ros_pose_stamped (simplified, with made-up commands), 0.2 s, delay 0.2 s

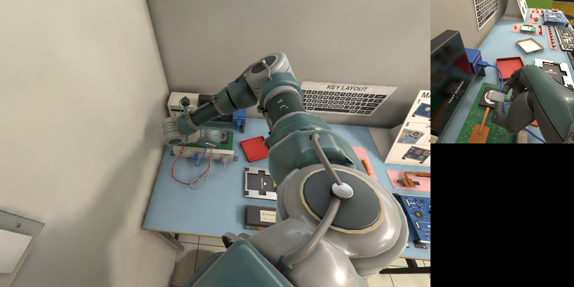R 464 -374 99, 34 -46 -82, -79 -62 2, 7, tips 19 30 107, 18 61 109, 7 44 67, -10 42 59, -22 41 54. Base. Head -42 55. Camera 110 -57 719, 42 -38 -82, -67 -74 0
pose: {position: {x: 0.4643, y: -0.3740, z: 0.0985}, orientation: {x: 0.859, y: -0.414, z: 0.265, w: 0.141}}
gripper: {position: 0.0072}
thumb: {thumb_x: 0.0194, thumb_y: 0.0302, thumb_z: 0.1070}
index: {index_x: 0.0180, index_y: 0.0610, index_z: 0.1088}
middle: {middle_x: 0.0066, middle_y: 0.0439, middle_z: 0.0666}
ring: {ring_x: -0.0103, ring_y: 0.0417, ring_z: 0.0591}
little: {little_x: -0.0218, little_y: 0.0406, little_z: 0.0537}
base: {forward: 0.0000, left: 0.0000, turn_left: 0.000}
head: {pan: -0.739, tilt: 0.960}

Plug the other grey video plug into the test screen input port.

pose: {position: {x: 0.4605, y: -0.3682, z: 0.1030}, orientation: {x: 0.859, y: -0.413, z: 0.268, w: 0.142}}
gripper: {position: 0.0000}
thumb: {thumb_x: 0.0192, thumb_y: 0.0324, thumb_z: 0.1057}
index: {index_x: 0.0188, index_y: 0.0553, index_z: 0.1059}
middle: {middle_x: 0.0066, middle_y: 0.0438, middle_z: 0.0667}
ring: {ring_x: -0.0105, ring_y: 0.0419, ring_z: 0.0589}
little: {little_x: -0.0214, little_y: 0.0405, little_z: 0.0538}
base: {forward: 0.0072, left: -0.0103, turn_left: 0.000}
